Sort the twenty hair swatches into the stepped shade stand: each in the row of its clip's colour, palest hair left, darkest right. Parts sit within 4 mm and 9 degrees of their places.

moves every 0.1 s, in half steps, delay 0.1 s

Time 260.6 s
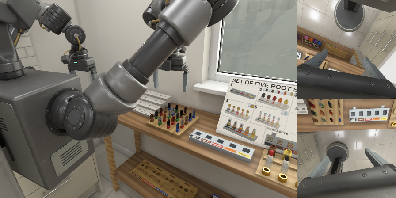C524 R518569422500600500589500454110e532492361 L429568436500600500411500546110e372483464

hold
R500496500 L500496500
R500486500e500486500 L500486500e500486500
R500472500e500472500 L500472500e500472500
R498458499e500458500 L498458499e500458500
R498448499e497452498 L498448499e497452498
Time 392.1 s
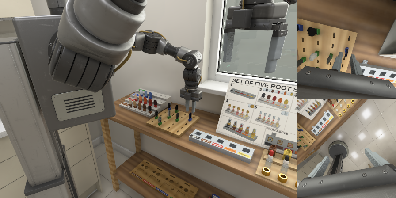C524 R558532360500600500539500408110e530455304 L552628481500600500577500436025e501533501

L502552501
L500532500
L500518500
L500506500
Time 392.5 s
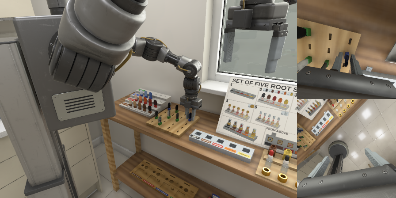C524 R558532360500600500539500408110e530455304 L551639481499600500577500437025e501541497

hold
hold
L502500501501500498475
hold
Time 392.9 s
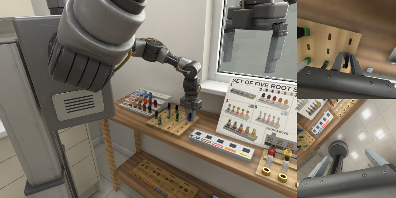C524 R558532360500600500539500408110e530455304 L551640481500600500577500437025e501541497

L500500500
hold
hold
hold
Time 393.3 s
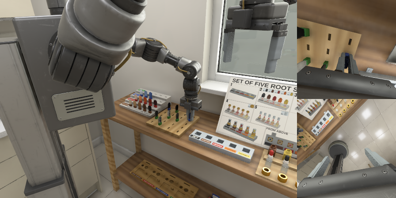C524 R558532360500600500539500408110e530455304 L552640481500600501577500437011e501541497

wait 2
L499478502
L499452502500502500500
L495424508500512500500
L484416518499526502500
L462426545499540502500
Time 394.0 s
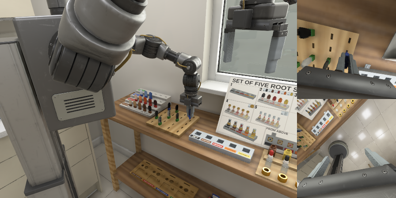C524 R558532360500600500539500408110e530455304 L551632481501600501576500434011e500536501

L443446568499552502500
L428466587499556502500
L426478590499558502500e435456584
L426484590499558502500
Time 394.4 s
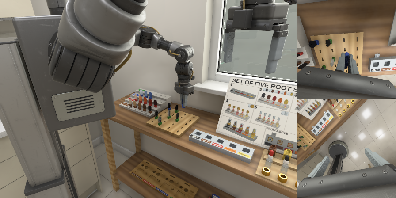C524 R558532360500600500539500408110e530455304 L542621493501600501551500414011e492526517

L427482589500558500500
L427482589500556500500
L426482590500556500500
L425484592500558500500
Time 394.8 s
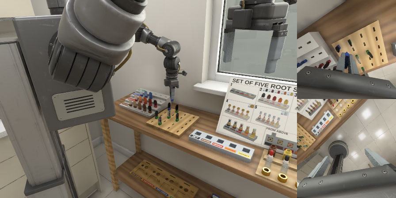C524 R558532360500600500539500408110e530455304 L527617511501600500514500401011e478518532

L426486590500558500500
L430490584501558503500
L438492575501558503500
L450496560500558500500
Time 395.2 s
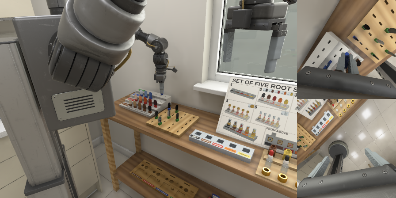C524 R558532360500600500539500408110e530455304 L513615528500600500474500403011e462514542

L460502548500556500500e454504520
L474506533500544500500
L484508521500530500500
hold
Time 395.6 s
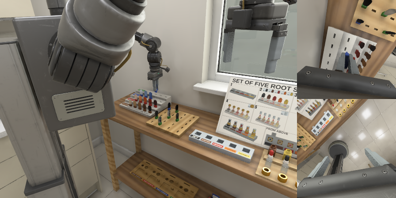C524 R558532360500600500539500408110e530455304 L505615539500600500441500419011e453514546

L499502502502506501500
hold
hold
hold
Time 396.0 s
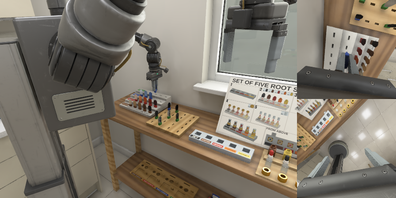C524 R558532360500600500539500408110e530455304 L504615540500600500436500423011e452514547

hold
hold
hold
hold
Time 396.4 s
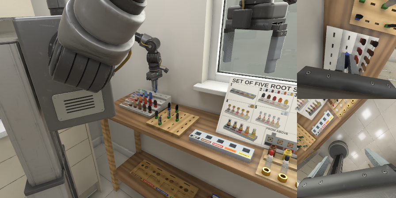C524 R558532360500600500539500408110e530455304 L504615540500600500436500423011e452514547

L501530498
L501560498
L498572499
L500560500
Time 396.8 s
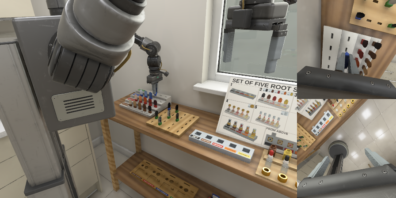C524 R558532360500600500539500408110e530455304 L504623539499600500436500423011e454517546

L500546500
L501532498
L500522500
L498518499
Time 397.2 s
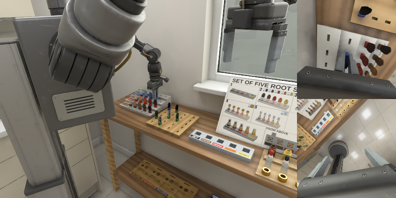C524 R558532360500600500539500408110e530455304 L504632539500600500436500423011e456524545

L500510500
hold
hold
L500502500498500499514
hold
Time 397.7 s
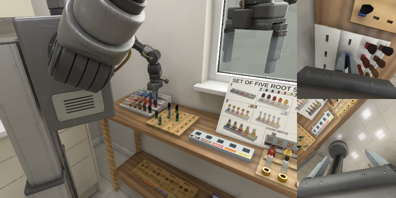C524 R558532360500600500539500408110e530455304 L504633539500600500436500423011e457525545

hold
hold
L500486500
L500464500
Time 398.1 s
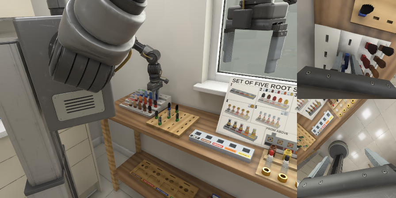C524 R558532360500600500539500408110e530455304 L504633539500600500436500423025e456525545

L500446500500492500500
L501440498502482501500
L503446495502468501500
L509454489500454500500
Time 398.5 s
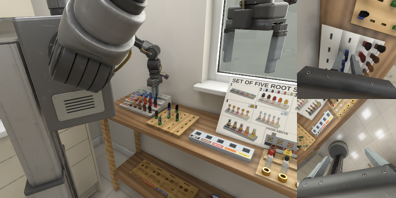C524 R558532360500600500539500408110e530455304 L504623539500600500442500419025e454519546

L516466482500444500500
Re502500501 L523476475500442500500e520490491
L529488469499444502500
L530498467499442502500
